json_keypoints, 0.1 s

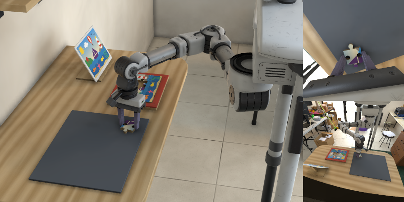R 639 -87 27, 0 1 -100, 96 -27 0, 48. Base. Camera 312 1278 1030, 15 -83 -54, -99 -17 -2
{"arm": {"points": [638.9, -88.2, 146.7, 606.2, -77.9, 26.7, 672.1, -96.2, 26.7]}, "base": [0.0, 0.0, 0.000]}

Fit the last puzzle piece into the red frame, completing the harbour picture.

{"arm": {"points": [638.9, -88.3, 151.2, 611.0, -79.2, 31.2, 667.3, -94.8, 31.2]}}
